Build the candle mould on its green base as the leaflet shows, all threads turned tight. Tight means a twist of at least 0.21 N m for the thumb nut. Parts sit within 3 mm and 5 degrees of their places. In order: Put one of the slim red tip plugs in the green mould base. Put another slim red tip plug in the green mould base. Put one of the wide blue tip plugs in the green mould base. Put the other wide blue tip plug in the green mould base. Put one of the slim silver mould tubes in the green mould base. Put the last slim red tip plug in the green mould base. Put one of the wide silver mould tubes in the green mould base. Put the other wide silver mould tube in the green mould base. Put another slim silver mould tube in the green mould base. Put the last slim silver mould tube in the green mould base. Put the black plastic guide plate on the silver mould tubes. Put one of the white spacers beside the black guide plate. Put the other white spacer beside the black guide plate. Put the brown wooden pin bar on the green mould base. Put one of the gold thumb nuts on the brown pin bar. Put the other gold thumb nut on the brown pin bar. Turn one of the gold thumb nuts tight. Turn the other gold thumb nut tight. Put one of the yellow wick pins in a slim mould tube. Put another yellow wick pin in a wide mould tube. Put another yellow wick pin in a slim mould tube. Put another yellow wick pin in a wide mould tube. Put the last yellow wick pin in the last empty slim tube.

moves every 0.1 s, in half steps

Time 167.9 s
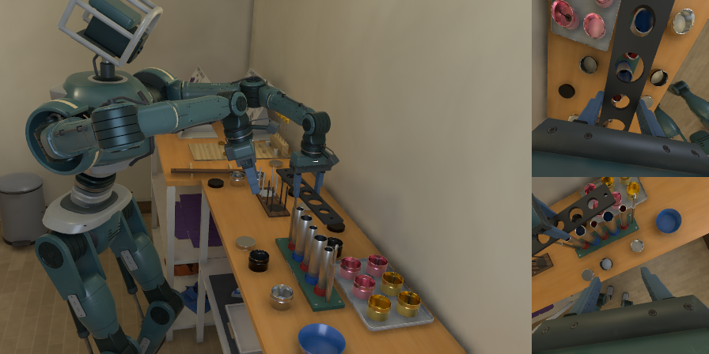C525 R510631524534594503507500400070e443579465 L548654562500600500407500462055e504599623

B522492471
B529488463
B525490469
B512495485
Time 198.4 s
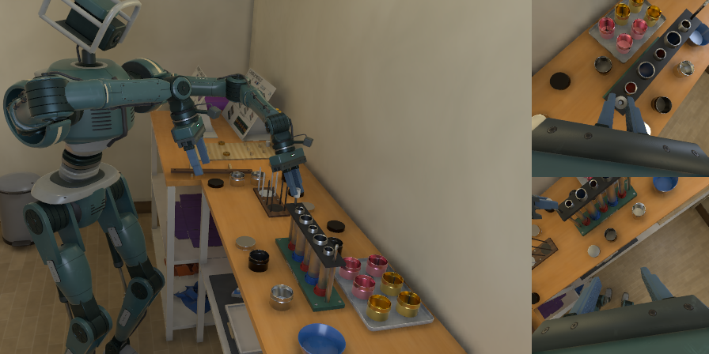C525 R474631542534594497490500401070e400578494 L544662578537587466432500427019e489607663

L500506500
Le499494503
hold
hold
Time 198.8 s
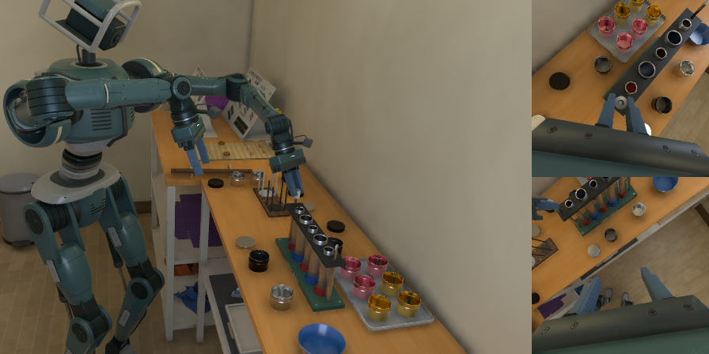C525 R474631542534594497490500401070e400578494 L544663578537586466432500427019e489607663

hold
L500520500
L500538500
L500540500
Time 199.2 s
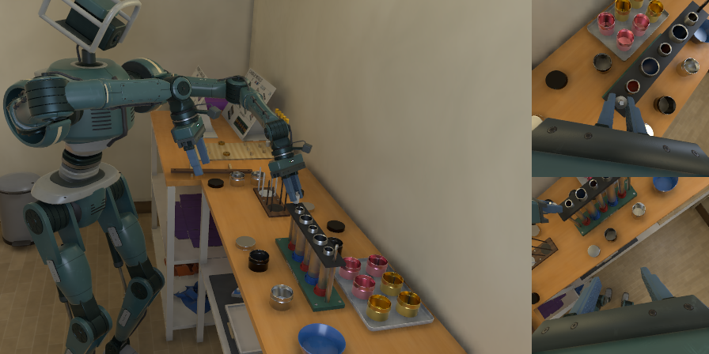C525 R474631542534594497490500401070e400578494 L544668578537587466432500427019e489609663

L500528500
L500514500
hold
L500510500
hold
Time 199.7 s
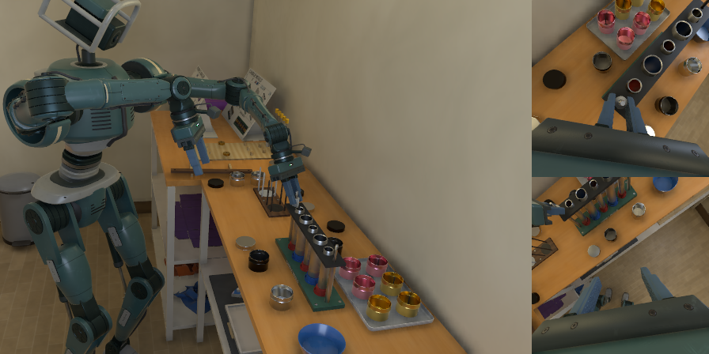C525 R474631542534594497490500401070e400578494 L544670578537586465432500427019e489610663

L500508500
L500506500
L500504500501500502510
hold
hold
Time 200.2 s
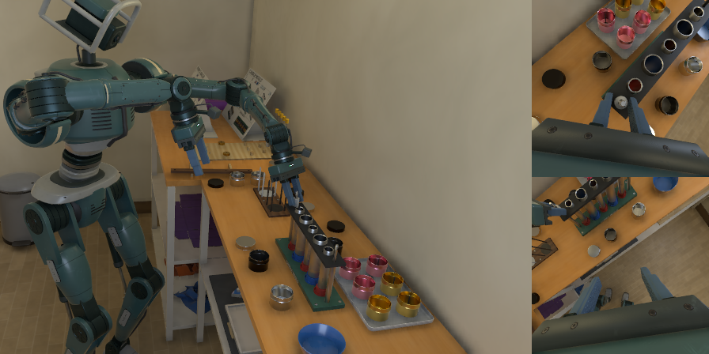C525 R475631542534594497490500401070e400578494 L544670578536587466432500427029e489611663

hold
L500492500
L500468500
L500438500500498500500
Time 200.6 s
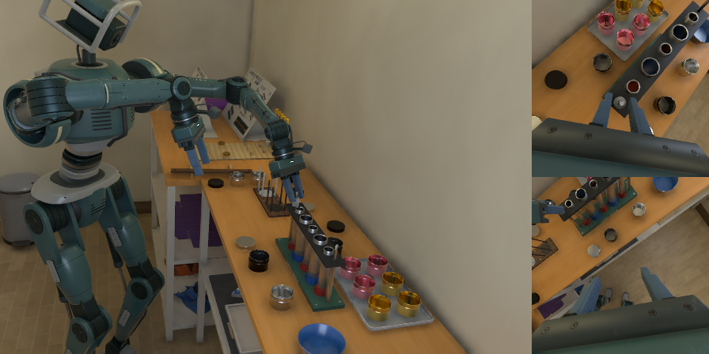C525 R475631542534594497490500401070e400578494 L544665578537587466432500427029e489609663

L501412502500492500500e498454501
L502400512500486500503
L504420543502480499500
L505448580500478500500
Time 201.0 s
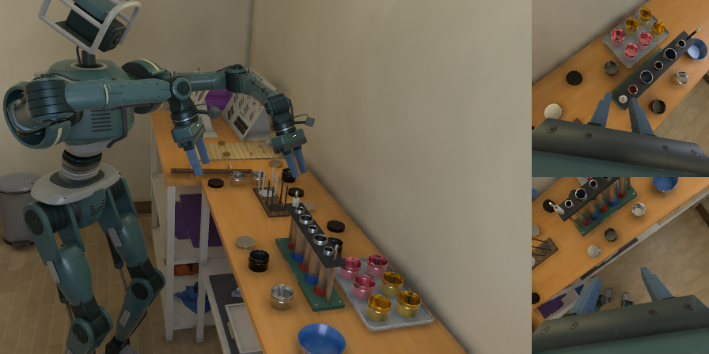C525 R474631542534594497490500401070e400579494 L544647585541587471441500419032e488600666

L506478601500478500500
L505494610500480500500e477494583
L505502610500482500500
L505500610500480500500
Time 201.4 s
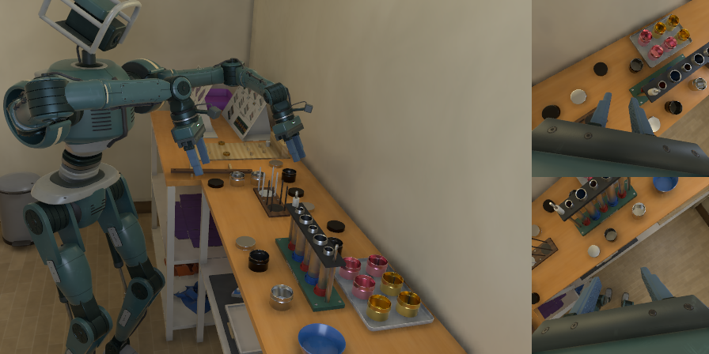C525 R474631542534594497490500401070e400578494 L545645609545586477455500411032e483599684

L505502612500480500500
L505500612500482500500
L503500613501482502500
L505500612503480501500e457504561
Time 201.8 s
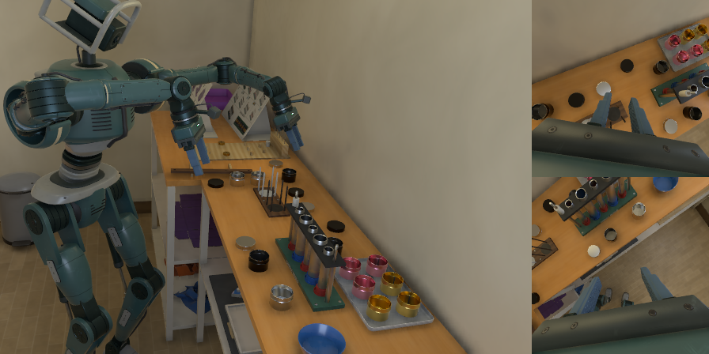C525 R474631542534594497490500401070e400579494 L546645635548586484468499405032e474602700

L505500612502480499500
L505500612500480500500
L503500613500480500500
L503500613500480500500
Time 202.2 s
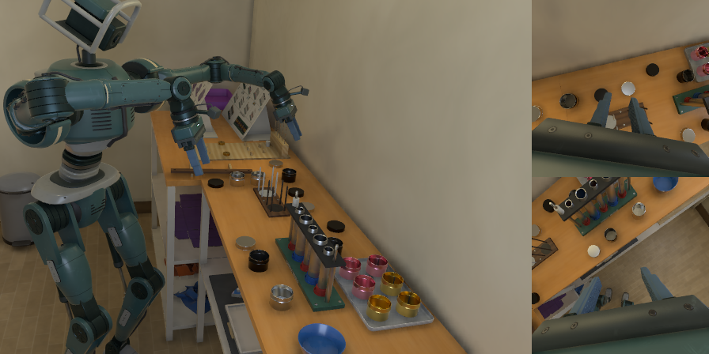C525 R474631542534594497490500401070e400578494 L547645660550586491483500401032e464605712

L505500610501482502500
L505500612501482502500
L504500614500480500500
L504500614502480499500
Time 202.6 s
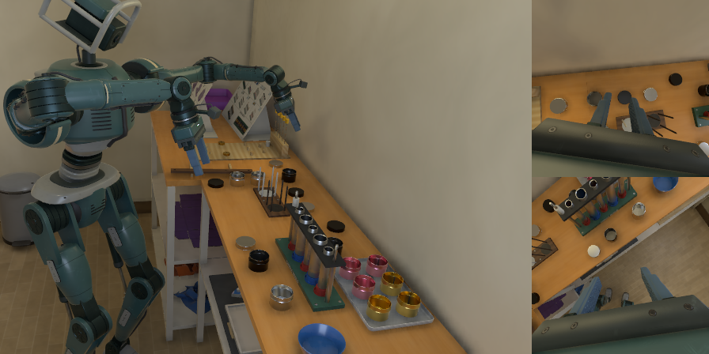C525 R474631542534594497490500401070e400578494 L548645685550587499498500400032e455608719

L503502613502480499500
L505500612500480500500
L505498610500480500500
L503500613500480500500
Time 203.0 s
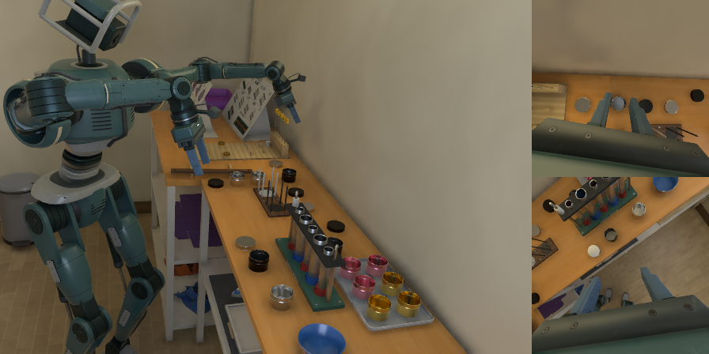C525 R474631542534594497490500401070e400578494 L548645710549587506513500401032e449609723

L503500613502482499500
L503500613502480499500
L503504611500480500500
L503510604500480500500
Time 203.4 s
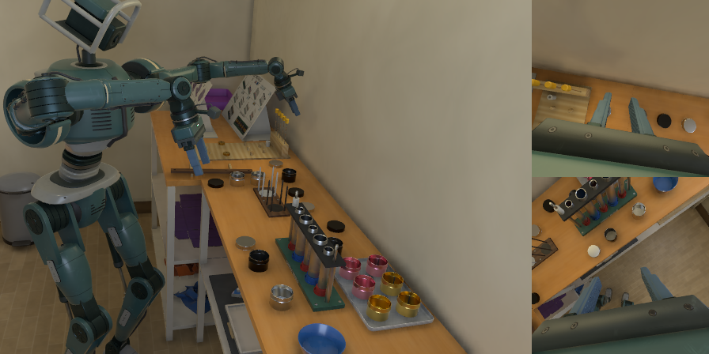C525 R474631542534594497490500401070e400578494 L548646735548587513528499404032e448610724

L502532575502482499500
L501548542502484499500
L501534516
L501510504
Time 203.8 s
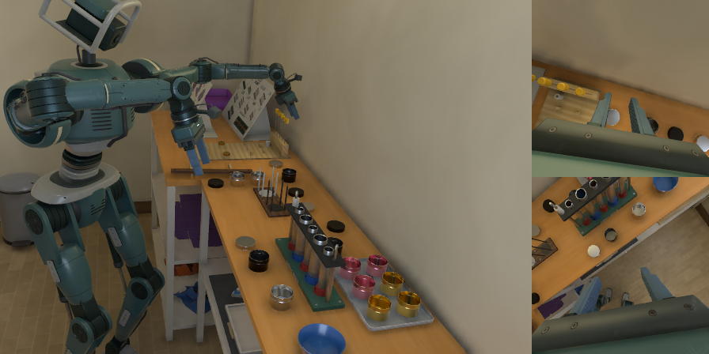C525 R475631542534594497490500401070e400578494 L549653744547587518536500407032e449610723

hold
L499500498
hold
B499500500
B491503498
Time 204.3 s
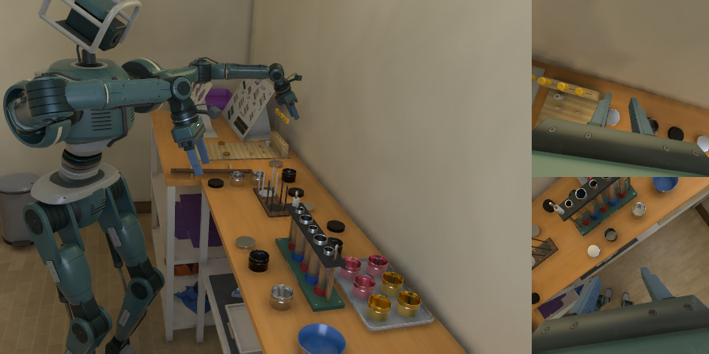C525 R474631542534594497490500401070e399578494 L549653744547587518536500407032e448610723

B478507496
B470510495
B473509496
B485505498
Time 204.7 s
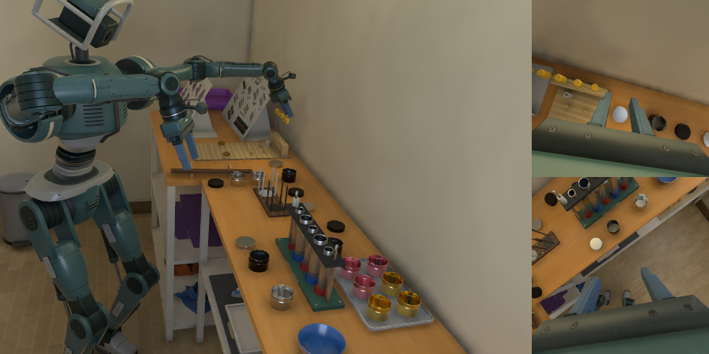C525 R465631550535594496489500401070e390578502 L542653750547586518535500406032e442610731

B490504498
B483507496
B474511495
B474511496
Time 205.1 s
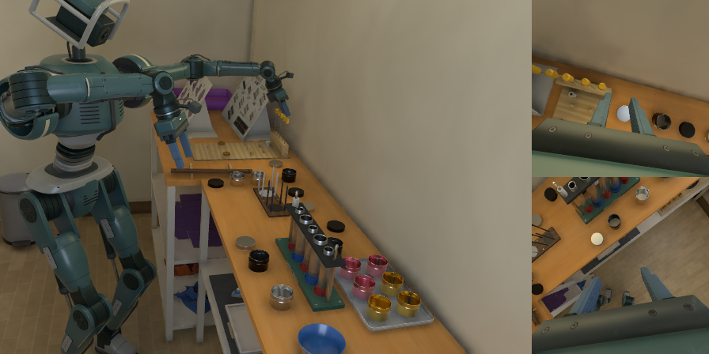C525 R460632554534594496487500401070e383578508 L538653754547587517534500406032e438610736

B484507497
B490505498
B484509497
B475513495
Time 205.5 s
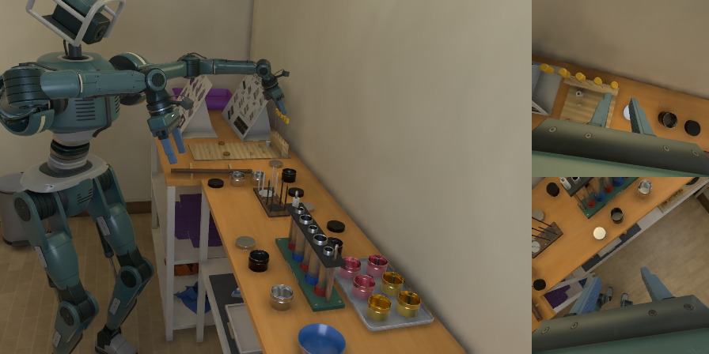C525 R455632559534594496487501401070e378578514 L535653758547587517533501406032e434610742

B474514495
B484509497
B491506498
B486509497
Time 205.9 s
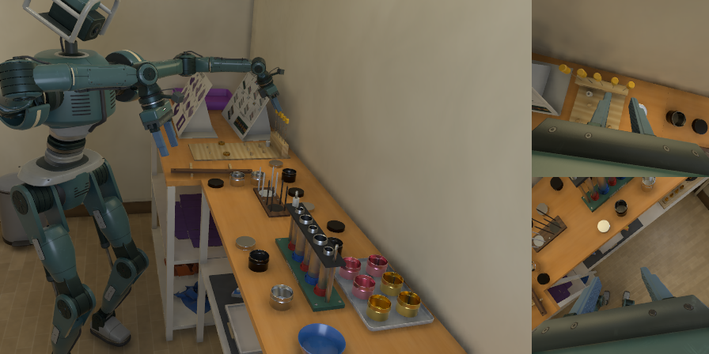C525 R448631567534594495485500401070e371578522 L531653765547587516532500405032e430610749

B477515496
B474516495
B483511497
B492506498
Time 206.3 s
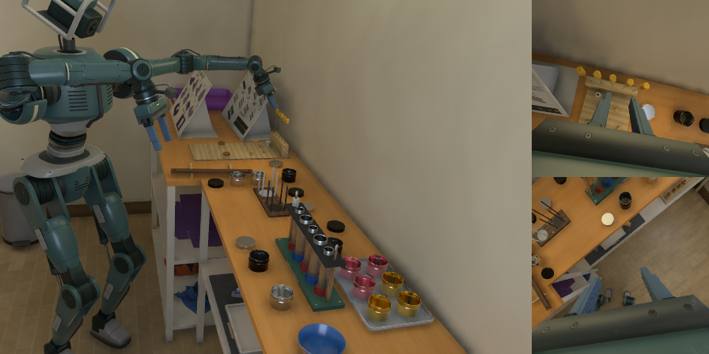C525 R442631577534594494484500401070e365578531 L527653774548586515531500405032e426610758

B490508498
B482515496
B477518495
L498502507 B481516496
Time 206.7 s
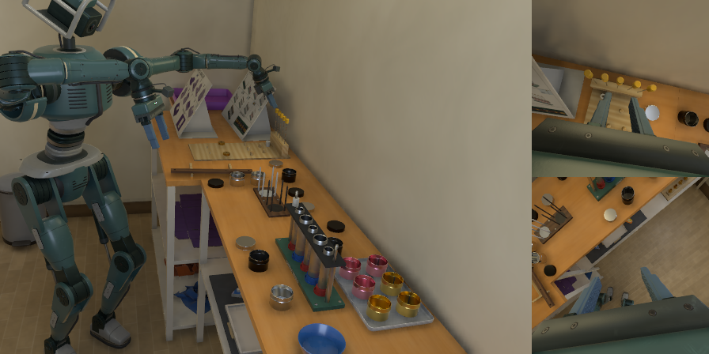C525 R438631583534594494483500401070e360578539 L525653779548587515530500405032e425610765

B490508498
B494506498
B488511497
B481518496
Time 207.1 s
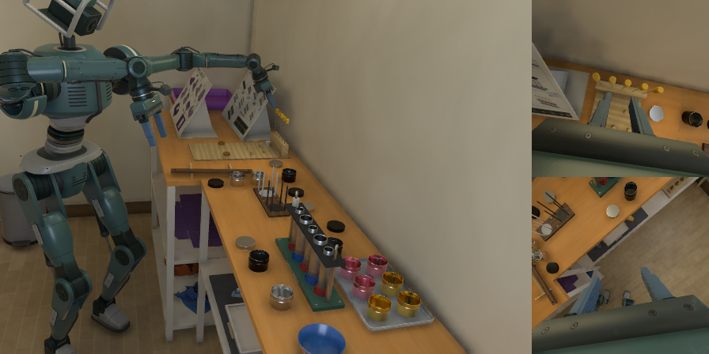C525 R436632587534594494482501402070e358578545 L525653782548587515529501404032e424610771

B480519496
B486514497
hold
hold
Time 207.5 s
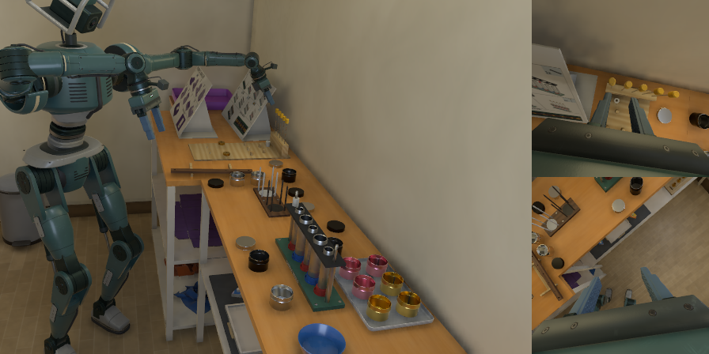C525 R433631596534594494482500402070e354578554 L524653791548587514528500404032e422610778

hold
hold
hold
hold
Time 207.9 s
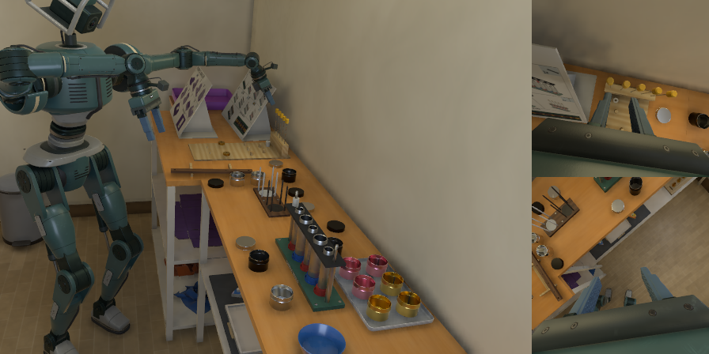C525 R433631595534594494482500402070e355578553 L524653790548587514528500404032e422610778

hold
L500522500
L502550499
L502572499
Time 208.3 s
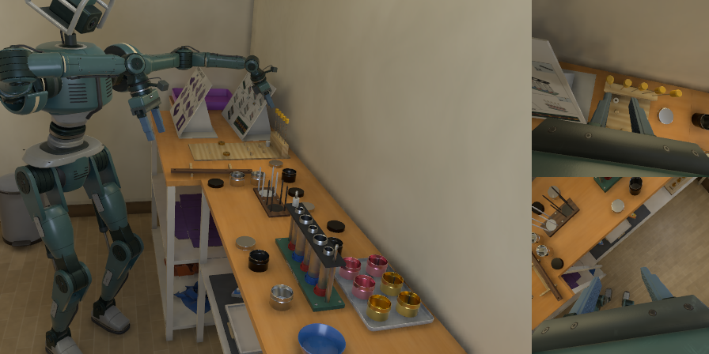C525 R433631595534594494482500402070e355578553 L524658790548587514528500404032e423610778

L501584497
L501590497
L502592499
L502592499
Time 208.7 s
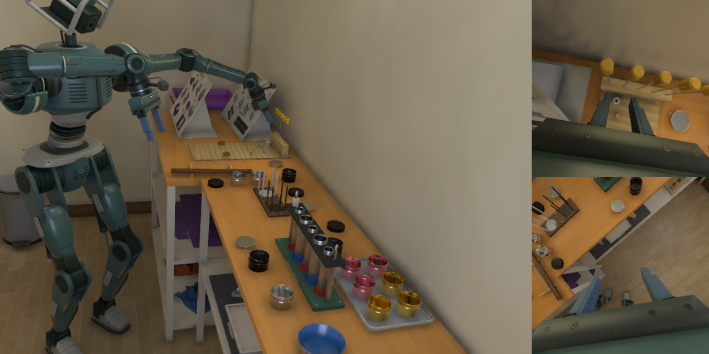C525 R433631595534594494482500402070e355578553 L525678790548586515529500404032e426611776

L502588499498500501500
L502572499
L502554499
L499530498
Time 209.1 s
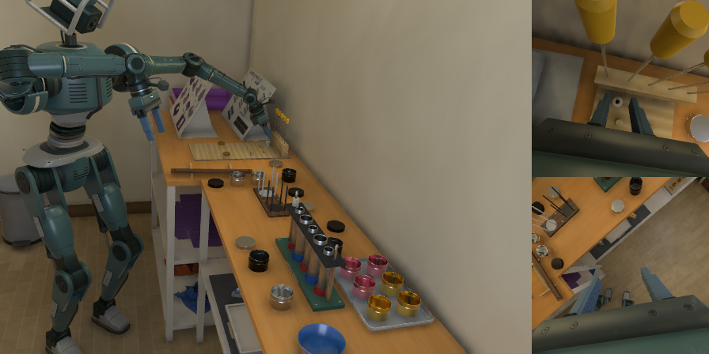C525 R433631595534594494482500402070e355578553 L525694789548587514529500404032e432615771

hold
hold
hold
L501514502
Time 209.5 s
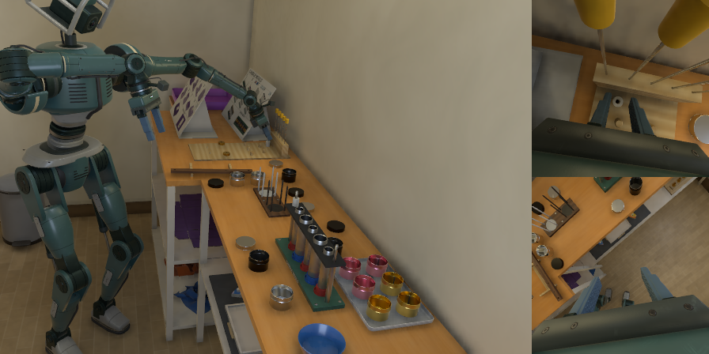C525 R433631595534594494482500402070e355578553 L525695789548587514529500404032e432615770

L499530504
L499536503
L500532500
L500520500
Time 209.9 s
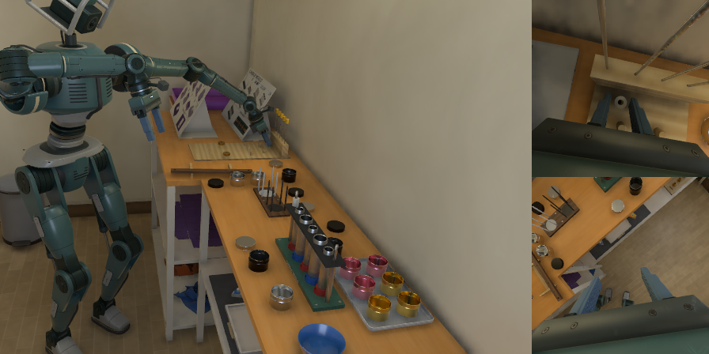C525 R433631595534594494482500402070e355578553 L525703790548587514529500404032e434618768

hold
hold
L500498500500500500468
hold
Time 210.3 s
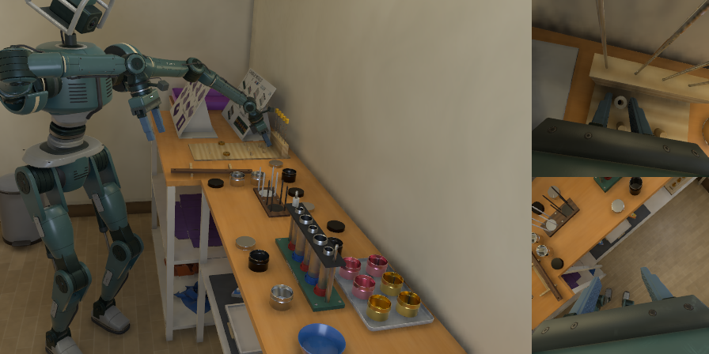C525 R433631595534594494482500402070e355578553 L525703790548587514529500404025e435619767

hold
hold
L500496500
L500470500
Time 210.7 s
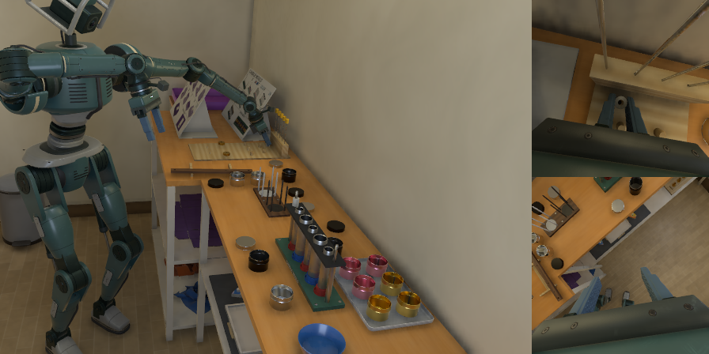C525 R433631595534594494482500402070e355578553 L525702790548587514528500404019e434619767

L500438500500502500500
L500410500500506500500
L502394499500510500500
L502390499500514500500
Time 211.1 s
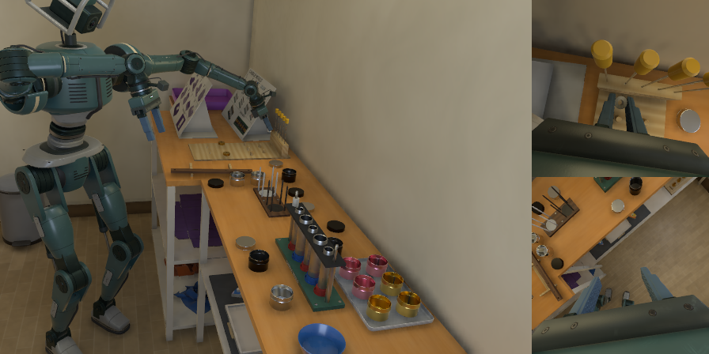C525 R433631595534594494482500402070e355578553 L525681790549587511523500403019e428612774

L501390496500516500500
L501392483500516500500
L497402465500516500500
L491430435500518500500
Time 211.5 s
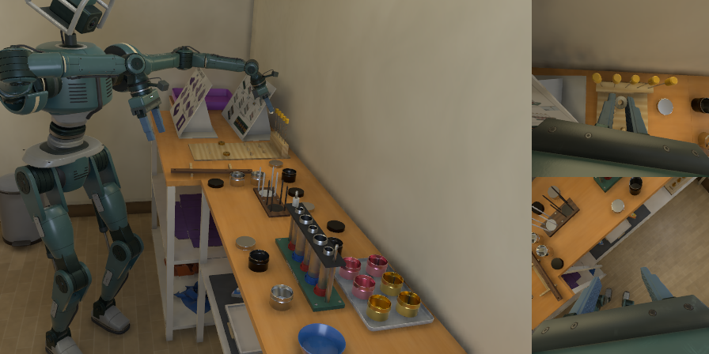C525 R433631595534594494482500402070e355578553 L524659784550587505510500401019e422610778

L488460407500518500500
L488482392500516500500
L486496387500516500500
L484500387500516500500
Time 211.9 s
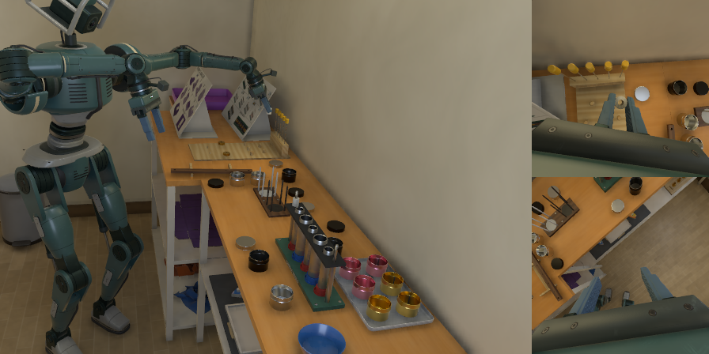C525 R433631595534594494482500402070e355578553 L521655760550587499498500400019e421609779

L483498385498516501500
L484498387498514501500
L485498389500514500500
L484498387500516500500
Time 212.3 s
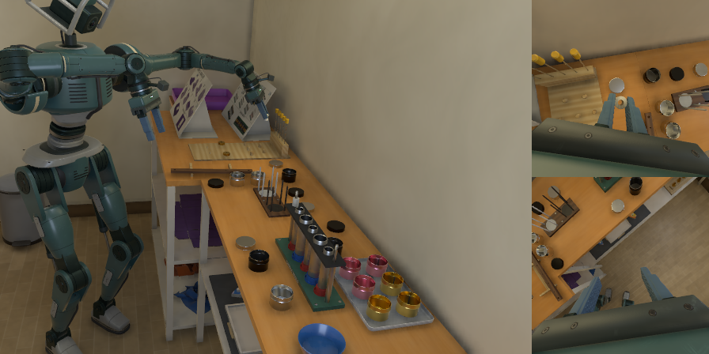C525 R433631595534594494482500402070e355578553 L518654735550586494486500401019e425609776

L486498389500516500500
Re500500500 L485498389500514500500e536492469
L484498387498514501500e537488467
L485494389498516501500e541488459
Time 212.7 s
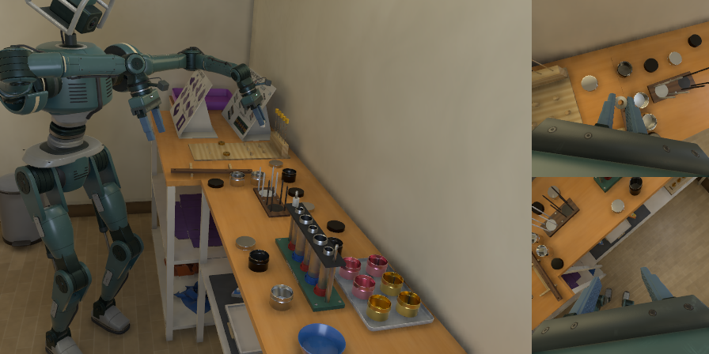C525 R433631595534594494482500402070e355578553 L515654710548587487475500403019e433608770

L483500390501516502500
L485498389500516500500
L484498387500516500500
L484496387499514498500
